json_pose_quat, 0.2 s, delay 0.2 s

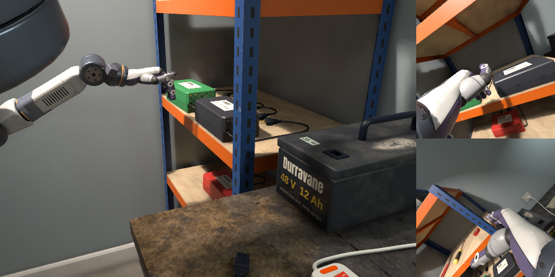R 472 63 799, 37 93 0, 93 -37 3, 96, tips 15 -12 123, 21 106 124, 4 106 125, -13 107 122, -28 104 102. L 479 425 427, 60 2 -80, -74 -38 -56, 0, tips 55 -91 68, 21 -56 125, 4 -56 125, -13 -59 122, -28 -69 109. Base. Camera 476 -560 679, 11 93 -36, 99 -12 -1
{"right": {"position": [0.472, 0.063, 0.799], "rotation": [0.389, -0.578, -0.406, -0.591], "gripper": 0.096, "thumb": [0.015, -0.012, 0.123], "index": [0.021, 0.106, 0.124], "middle": [0.004, 0.106, 0.125], "ring": [-0.013, 0.107, 0.122], "little": [-0.028, 0.104, 0.102]}, "left": {"position": [0.479, 0.425, 0.427], "rotation": [0.183, -0.789, 0.528, -0.255], "gripper": 0.000, "thumb": [0.055, -0.091, 0.068], "index": [0.021, -0.056, 0.125], "middle": [0.004, -0.056, 0.125], "ring": [-0.013, -0.059, 0.122], "little": [-0.028, -0.069, 0.109]}, "base": [0.000, 0.000, 0.000]}

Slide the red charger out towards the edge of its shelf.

{"right": {"position": [0.472, 0.063, 0.753]}, "left": {"position": [0.479, 0.425, 0.382], "thumb": [0.054, -0.090, 0.069]}}
